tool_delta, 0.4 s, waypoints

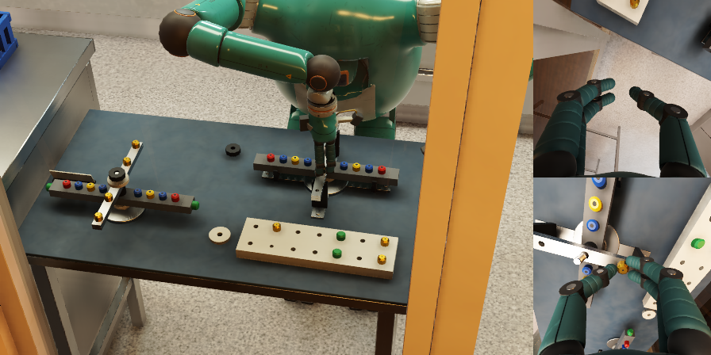R 74 1204 1393, 0 100 0, 13 0 -99, 13, tips 0 -16 145, 12 13 147, -12 16 147. L 328 1152 1235, -1 100 -3, -16 3 99, 19, tips 0 19 145, 12 -17 147, -12 -17 146. Base. Camera 1303, -2 66 75, 100 4 0

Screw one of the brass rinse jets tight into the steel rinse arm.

R498501500500500398499t500501500i500499500m500499500 L500500500500500500501t500500500i500500500m500500500 B500500500
